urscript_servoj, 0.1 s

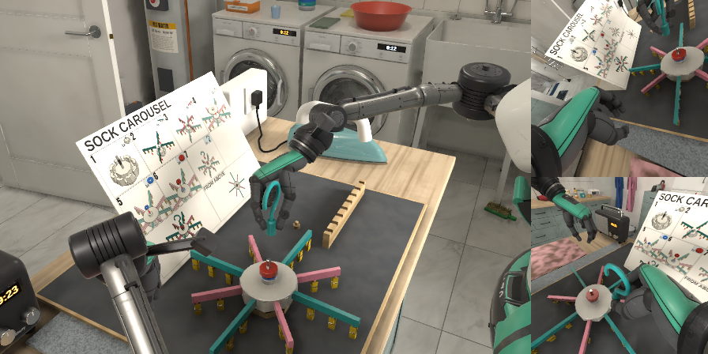R joints 108 58 -100 107 113 -40 23, 509 -69 130, -25 50 -83, 89 46 1, 4, tips 15 33 124, 16 60 125, 7 45 63, -10 42 56, -22 42 51. L joints 72 46 -43 90 82 -80 -19, 579 188 132, 0 0 -100, -61 79 0, 24, tips 15 -27 124, 23 -67 125, 6 -66 126, -10 -40 66, -22 -39 60. Torso joints 224. Base. Camera 201 556 648, 39 -76 -52, -89 -46 0
servoj([1.8863, 1.0058, -1.7461, 1.8618, 1.9668, -0.6957, 0.4072]) # right
rq_move(244) # right
set_thumb([0.015, 0.033, 0.124]) # right
set_index([0.016, 0.060, 0.125]) # right
set_middle([0.007, 0.045, 0.063]) # right
set_ring([-0.010, 0.042, 0.056]) # right
set_little([-0.022, 0.042, 0.051]) # right
servoj([1.2519, 0.7981, -0.7508, 1.5747, 1.4295, -1.4042, -0.3237]) # left
rq_move(190) # left
set_thumb([0.015, -0.027, 0.124]) # left
set_index([0.023, -0.067, 0.125]) # left
set_middle([0.006, -0.066, 0.126]) # left
set_ring([-0.010, -0.040, 0.066]) # left
set_little([-0.022, -0.039, 0.060]) # left
set_torso([0.224])
set_base([0.000, 0.000, 0.0000])

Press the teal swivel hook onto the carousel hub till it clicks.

servoj([1.9615, 0.9400, -1.8000, 1.9475, 1.8343, -0.6357, 0.6461]) # right
rq_move(255) # right
set_thumb([0.018, 0.053, 0.117]) # right
set_index([0.019, 0.041, 0.117]) # right
set_little([-0.021, 0.041, 0.052]) # right
servoj([1.2524, 0.7984, -0.7504, 1.5760, 1.4294, -1.4045, -0.3226]) # left
rq_move(191) # left
set_thumb([0.015, -0.028, 0.124]) # left
set_middle([0.006, -0.067, 0.126]) # left
set_little([-0.022, -0.039, 0.059]) # left
